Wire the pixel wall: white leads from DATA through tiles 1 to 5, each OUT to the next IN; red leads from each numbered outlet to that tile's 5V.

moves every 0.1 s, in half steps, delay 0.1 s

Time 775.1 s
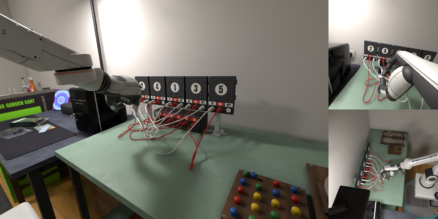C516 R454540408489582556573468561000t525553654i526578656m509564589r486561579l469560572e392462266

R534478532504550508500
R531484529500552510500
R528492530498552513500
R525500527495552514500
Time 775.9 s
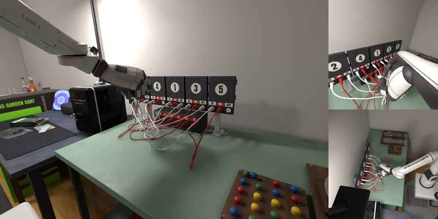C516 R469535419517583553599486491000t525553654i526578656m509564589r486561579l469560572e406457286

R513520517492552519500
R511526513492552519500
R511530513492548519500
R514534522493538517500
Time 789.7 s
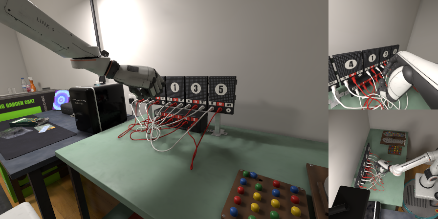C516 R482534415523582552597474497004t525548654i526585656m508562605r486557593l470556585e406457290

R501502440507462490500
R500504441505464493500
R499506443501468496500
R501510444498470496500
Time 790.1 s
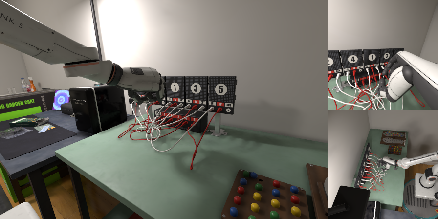C516 R482534404513579560593468520004t525548654i525585657m509562605r486557593l470556585e396460271

R501512447494470498500
R503516448492470501500
R503520448487470505500
R503518451484470508500i500499500
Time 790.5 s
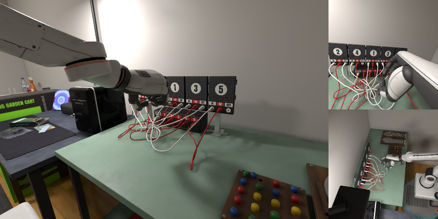C516 R481537390498581558584469545004t525548654i525585657m509562605r486557593l470556585e384463269

R503522451480468510500
R505524452478464514500i501499500
R505524455476464517500
R507526459476466520500
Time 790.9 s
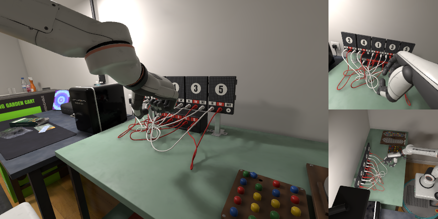C516 R481541379481587546574481565004t525548654i526585657m509562605r486557593l470556585e384461279

R505522469481472516500
R504516481487480511500i499500499
R502508494494490505500i499500500
Ri499500500
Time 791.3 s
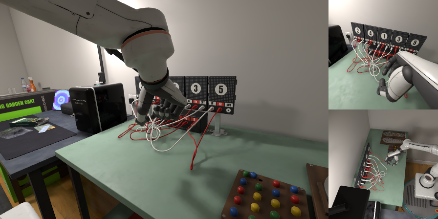C516 R481545370463589528559499580004t525548654i526584657m508562605r486557593l470556585e395458287

hold
hold
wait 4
Rt493511506i503492502
Rt494518504
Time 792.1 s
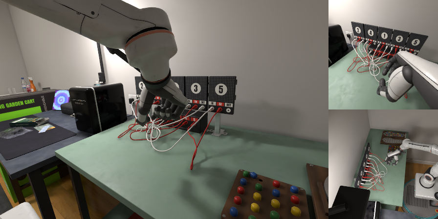C516 R482545370463589528559500581004t525548654i525585657m509562605r486557593l470556585e396458288

Rt497521501i503491501
Rt503523497i502491501
Rt505522496i501491501
Rt504519496i500491500
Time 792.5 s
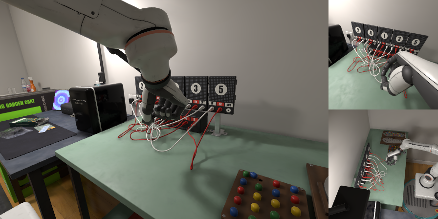C516 R482545370463589528559500581000t519566660i529579661m508562605r486557593l470556585e396458288

Rt503516496i499493501
Rt503513497i499493501
Rt503512497i499494501
Rt503511497i499495502
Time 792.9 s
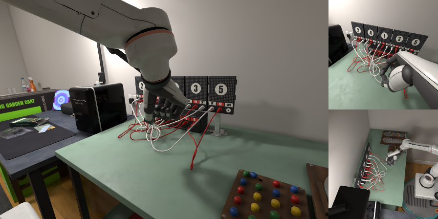C516 R482545370463589528559500581000t518571665i530582668m508562605r486557593l470556585e396458288

Rt503510497i499496502
Rt503509498i500498502
Rt503506499i500500503
Rt502503500i500500502
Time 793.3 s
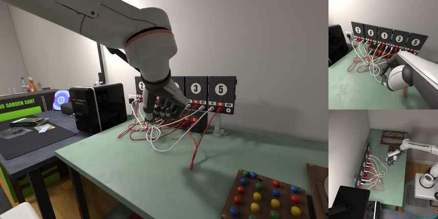C516 R482545370463589528559500581000t517573667i529584673m508562605r486557593l470556585e396458288

Rt502502500i500501502
R497502500i500503502
Ri500503503
Rt501502500i500502502
hold
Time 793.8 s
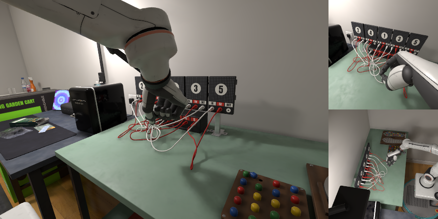C516 R482545370463589528559500581000t519574668i530588677m508562605r486557593l470556585e396458288

hold
R504514505497496498500
R510528510496490495500
R520544514494484491500
R524552517494480488500
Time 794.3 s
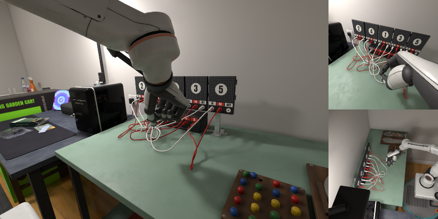C516 R482547370463589526557500582000t519576669i530590678m508562606r486557593l470556585e400457289

R523556519493480490500
R519550518496482492500
R514546518497486493500
R512542518499490494500
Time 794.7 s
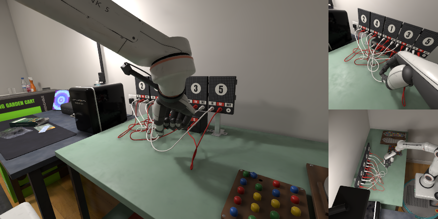C516 R488559374466593515543501590000t519576669i530590678m508562606r486557593l470556585e412457295

R507538517499492494500
R505536513499492494500
R501532508500494497500
R499530504501496498500
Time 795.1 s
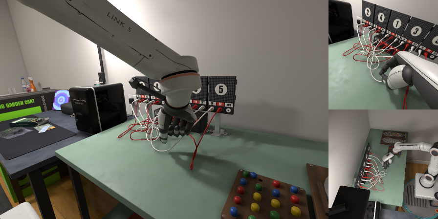C516 R491567377468594512537501593000t519576669i530590678m508562606r486557593l470556585e420458299

R497528500501496498500
R496528499500494500500
R492520497500494500500
R489514492500494500500
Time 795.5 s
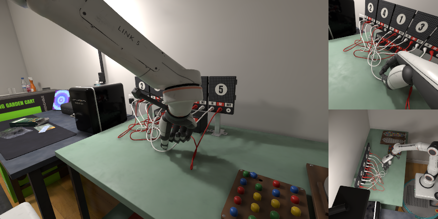C516 R491574377468594511532500595000t519576669i530590678m508562606r486557593l470556585e425459301

R482508487500492500500
R479504485502490501500
R477504481500490503500
R477504481499492502500i500499499
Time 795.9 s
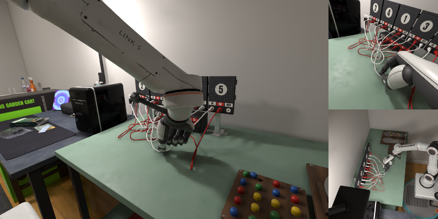C516 R488575375467594509526499596000t519576669i530590678m508562606r486557593l470556585e425459301

R476504483499490502500
R476504483499490502500
R476504485499490502500i499498500
R474504484499488502500i499497500
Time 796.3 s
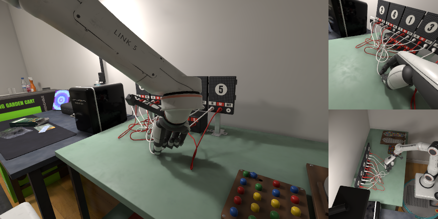C516 R484576372466594508521499598000t519576669i530590678m508562606r486557593l470556585e423459300

R473504486498486503500i500496500
R473506486499486504500
R475508487499488504500i501496499
R477508488498490503500i501496499
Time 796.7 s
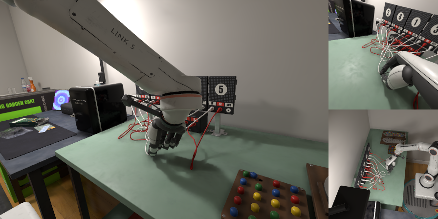C516 R480575368465593505512499599000t519576669i529593679m508562606r486557593l470556585e423459299

hold
hold
R488510496
hold
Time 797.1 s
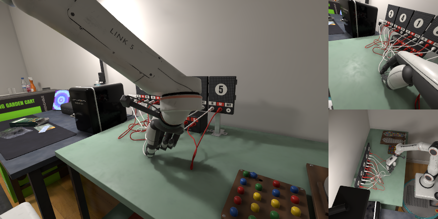C516 R478575367464593504509499600000t519576669i529595679m508562606r486557593l470556585e422459299

hold
R483510500496494502500i501494499
R476510503496490502500
R469512505497484505500
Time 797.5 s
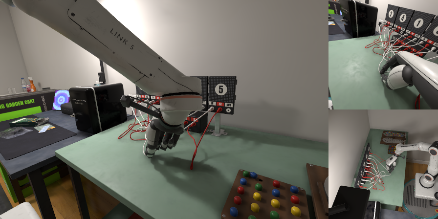C516 R478575367464593504508499600000t519576669i529595679m508562606r486557593l470556585e423459299

R467512506497482505500
R465514507497482505500
R460514508497482505500
R460514508497482505500
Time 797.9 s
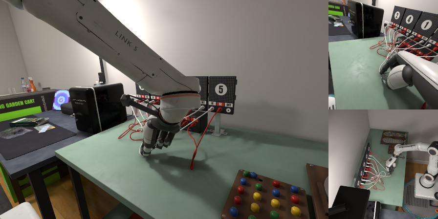C516 R474575369462593500499499600000t519576669i529594679m508562606r486557593l470556585e424459301

R458516507495482504500
R460516508495482504500
R457516509497482505500
R455516507497484505500
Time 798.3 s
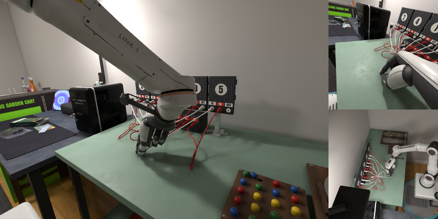C516 R470575372462592497491500600000t519576669i528592678m508562606r486557593l470556585e425459302

R455516507497484505500
R459514510495484504500
R469510512496486502500i500503501
R476510510499490502500i500505501
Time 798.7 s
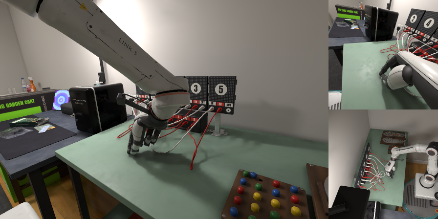C516 R463576374461592492481500598000t519575669i530587677m508562606r486557593l470556585e425460304

R481510509499494502500i500508502
Ri501510503
Ri501511503
Ri501512503
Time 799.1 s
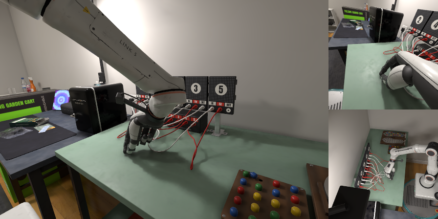C516 R459576376460591489475501597000t519575669i530588677m508562606r486557593l470556585e426460305

Ri500513503
R494508501t501480504i493520498
R496500502t503460500i492515484
R498488503t503461490i494508478
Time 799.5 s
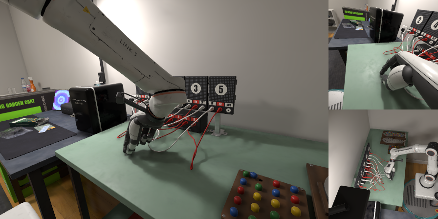C516 R459575375460591489475500597000t520566671i527598677m508562606r486557593l470556585e426460305

R502472501498504499500t503475483i499497482
R508466499500510500500t501489486i501492493
R515470496502520501500t501499494i501490499
R521478495500526503500t501507498i501488500
